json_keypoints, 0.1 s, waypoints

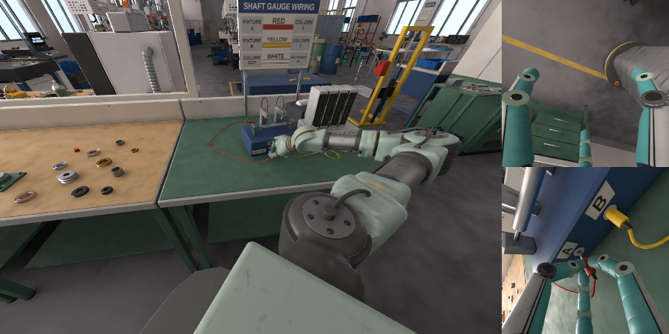R 296 -690 50, 63 -43 -64, -53 36 -76, 10, tips 0 -9 144, 13 6 146, -15 6 146. L 398 354 198, 0 0 -100, 0 -100 0, 142, tips 0 82 147, 71 -41 147, -71 -41 147. Base. Head -60 40. Camera 65 -74 491, 38 -66 -64, -87 -50 0
{"right": {"points": [220.0, -638.7, 127.5, 303.7, -695.8, 61.6, 287.8, -685.0, 38.8], "thumb": [0.0, -8.6, 144.0], "index": [13.2, 5.6, 146.1], "middle": [-14.7, 5.5, 146.2]}, "left": {"points": [398.5, 353.8, 318.2, 398.3, 272.9, 198.1, 398.3, 435.0, 198.3], "thumb": [0.0, 82.0, 146.6], "index": [71.1, -41.0, 146.5], "middle": [-71.1, -41.0, 146.5]}, "base": [0.0, 0.0, 0.000], "head": [-1.046, 0.698]}

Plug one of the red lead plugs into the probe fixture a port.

{"right": {"points": [221.0, -639.0, 126.8, 306.4, -698.8, 64.5, 286.9, -685.2, 35.8], "thumb": [0.0, -12.6, 144.0], "index": [16.2, 7.6, 146.1], "middle": [-17.7, 7.5, 146.2]}, "left": {"points": [399.1, 354.0, 317.8, 399.0, 273.1, 197.7, 399.0, 435.2, 197.8]}, "base": [0.0, 0.1, 0.000], "head": [-1.035, 0.696]}
